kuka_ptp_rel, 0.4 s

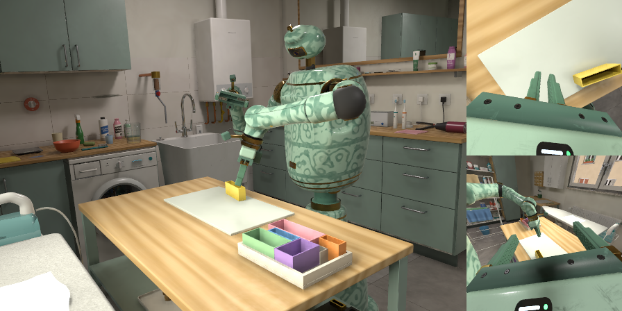R joints 31 34 -5 142 -111 71 -46, 374 -85 350, 30 95 -7, 92 -27 30, 110. L joints 98 64 -102 123 -130 77 19, 460 256 110, 31 -13 -94, -38 -93 0, 15. Torso joints 340. Base. Camera 796 1390 425, -27 -94 -19, -96 28 -5

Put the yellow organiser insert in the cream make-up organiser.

R: PTP_REL {A1 0.15, A2 0.01, A3 0.05, A4 0.04, A5 0.00, A6 0.07, A7 0.14}
L: PTP_REL {A1 0.43, A2 -9.13, A3 -0.36, A4 -2.60, A5 9.26, A6 -4.28, A7 -22.17}
